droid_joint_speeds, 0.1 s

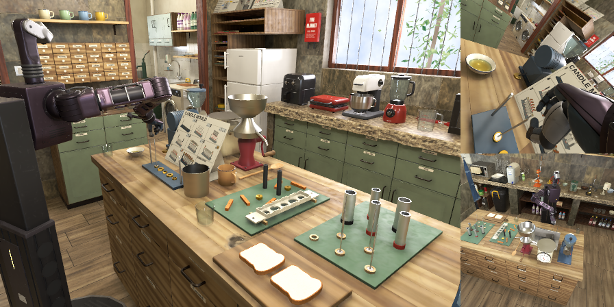R joints 101 38 -120 109 45 -51 83, 549 -95 1082, 7 1 -100, 98 17 8, 6, tips 15 26 91, 15 53 92, 5 36 59, -8 33 53, -17 32 47. Torso joints 816. Base. Camera -650 -1177 1537, 83 45 -33, 47 -88 -1

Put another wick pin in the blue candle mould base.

[0.08, -0.06, -0.02, -0.12, 0.37, 0.03, -0.23, 0.92, 0.000, 0.000, 0.000, 0.000, 0.000, 0.000, 0.000, 0.000, 0.000, 0.000, 0.000, 0.000, 0.000, 0.000, 0.000, 0.004, 0.000, 0.000, 0.00]
